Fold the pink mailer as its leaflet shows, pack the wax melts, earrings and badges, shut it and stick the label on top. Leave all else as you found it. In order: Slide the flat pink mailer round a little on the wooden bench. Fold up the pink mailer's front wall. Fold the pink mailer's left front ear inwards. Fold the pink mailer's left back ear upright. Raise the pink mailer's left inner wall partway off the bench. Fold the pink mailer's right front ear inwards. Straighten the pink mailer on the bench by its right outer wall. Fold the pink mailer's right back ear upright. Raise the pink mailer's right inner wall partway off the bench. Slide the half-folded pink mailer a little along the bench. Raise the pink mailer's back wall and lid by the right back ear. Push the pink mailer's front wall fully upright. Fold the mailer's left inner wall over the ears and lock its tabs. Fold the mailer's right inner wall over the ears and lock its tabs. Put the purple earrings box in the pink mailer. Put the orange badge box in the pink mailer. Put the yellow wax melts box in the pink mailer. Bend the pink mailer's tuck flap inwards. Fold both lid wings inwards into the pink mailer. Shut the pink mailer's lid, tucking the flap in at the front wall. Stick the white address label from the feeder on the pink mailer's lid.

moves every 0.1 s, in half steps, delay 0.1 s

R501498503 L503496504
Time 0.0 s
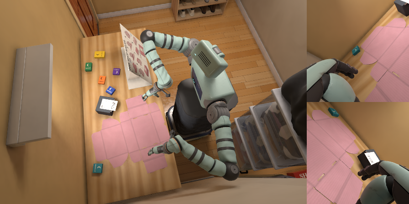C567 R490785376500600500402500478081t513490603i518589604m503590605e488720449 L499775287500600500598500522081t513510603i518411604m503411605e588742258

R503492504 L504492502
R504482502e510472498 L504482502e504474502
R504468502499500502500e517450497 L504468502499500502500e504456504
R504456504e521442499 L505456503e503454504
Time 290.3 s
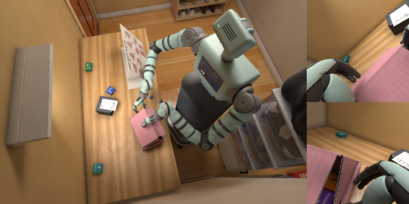C567 R472801359522583450405507469035t510516604i517563605m503564605e500758460 L487782332495600498591505540064t512501604i518424605m503424605e566758294

Ri500501501 Lt500494500
Rt500499500 Lt501494500
Lt501493500
Rt501499500
R504510495t501499500i500501500 Lt501493501
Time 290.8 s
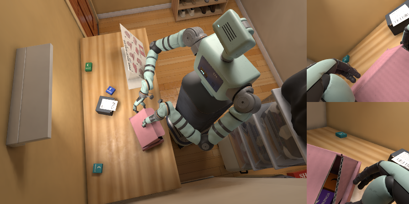C567 R472801359522584450405506469035t510516604i518563606m503564605e500759460 L487782332495600498592505540062t512499604i518424605m503424605e566758294

Rt501499500 Lt501493501
Rt501499500i500501500 Lt502493501
Rt501499500
Rt502499500
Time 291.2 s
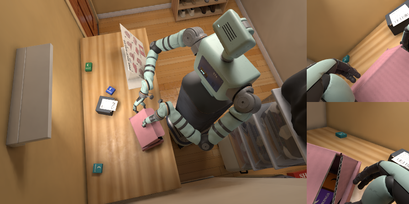C567 R472801359522583449405506469035t511515604i518563605m503564605e500759460 L488782332495600498592505540061t512498604i518424605m503424605e566758294

Lt502493500
Lt503493500
hold
R505510497
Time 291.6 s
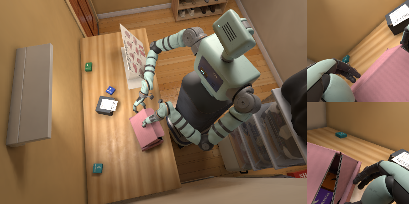C567 R472802359521584449405506469036t512515604i518563605m503564605e501759460 L488782332495600498592505540060t511497604i518424605m503424605e566758294

Rt502500501 L497500495
Ri499501501 L496504491499498504500t504494501
L495510488498498506500
R506512495i498501500 L494516492495500509500
Ri498501500 L493522494495500511500
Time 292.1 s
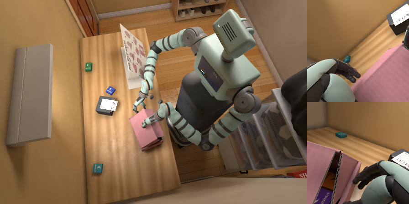C567 R472802359521583449405506469035t513515605i518563606m503564605e501759460 L487784331493600497591508540060t513497605i518424605m503424605e567758294

L493526494497500510500
R504512495 L495526494497500512500
L499524496494500513500
L501522496494498515500
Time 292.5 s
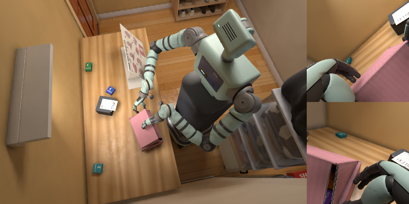C567 R472802359522583449405506469035t513516605i518564605m503564605e501759460 L486789330485599493590517540061t513497605i518424605m503424605e570760293

Rt500499499 L502520499493498517500t502494500
Ri499500500 L506518500493500517500
L506516500494500515500
Rt499500500 L506514500494500515500
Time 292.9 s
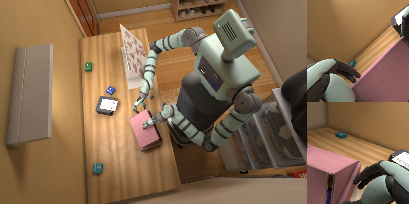C567 R472802359521583449405505469036t514515604i518563605m503564605e501759460 L487793331474596488588528539060t514496605i518424605m503424605e574763293

L508514500494500515500t500496500
L508510500494500513500
hold
Rt499501500i499501501 L501502498t499497501
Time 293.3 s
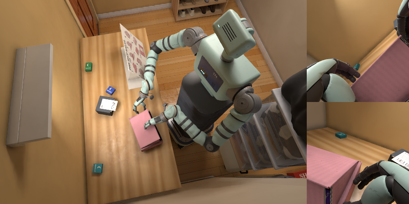C567 R472802359521583449405505470036t513515604i518563605m503564605e501759460 L488795331466593485585538537059t514495604i518423605m503423605e576764293

Lt499498501
Lm500501500
Lt499498500
Lm501502500
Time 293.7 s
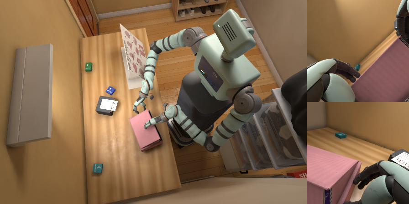C567 R472802359521583449405505470035t513516604i518563605m503564605e501759460 L488795331465592484585538537060t514496605i518423605m503423605e576765293

L502502499499500504500t499498500
L508508500495500511500i500501500e509504498
L512508501498500508500t499500500i500499500m500499500e509504498
L510502501505500489500t498501500
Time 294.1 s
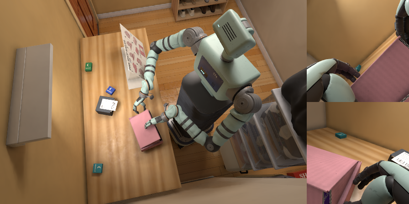C567 R472802359521583449405505470035t513516604i518563605m503564605e501759460 L489796332461591483583543536061t513497605i518424605m504424605e578765293

R501500502506498502500t500495500i498507500m500504500 L506498500512500474500t499502500i500499500
R496476513507494510500 L504496499513500468500t500502500
R488454526510488524500i499506500 L504496499514500467500t501504500i499498501m499498501e480492505
R481452542515480540500i501501500 L508498502517500463500i499497501
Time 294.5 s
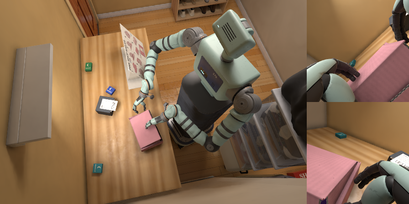C567 R471800360519585451405502468042t512513604i516568605m503566605e500758462 L491796332476596489588527539065t512498605i518421605m504421605e576765294

R477458552518476551500i502499500 L510498503518500461500t500506500i499495500m499495500
R476462555517476555500i501498500 L507500504517500463500t500504500i500497500
R476464555517476555500 L507506504513500470500t500504500i501497500m499497500
R476466553520476554500i500499500 L508510502508500481500
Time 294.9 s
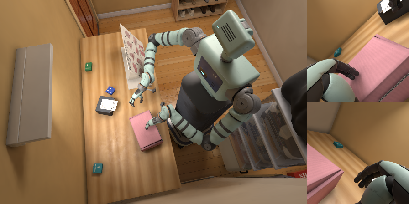C567 R464790373489593465419471449044t513511604i518568605m503567605e500748475 L493796333506600503591493540078t512505605i517415606m503413605e570763297

R481474542517480542500 L506512502505500491500
R492486519506490521500e501478519 L506514500m501503501
R501494502500498506500 L506512500
L504508499m501505501
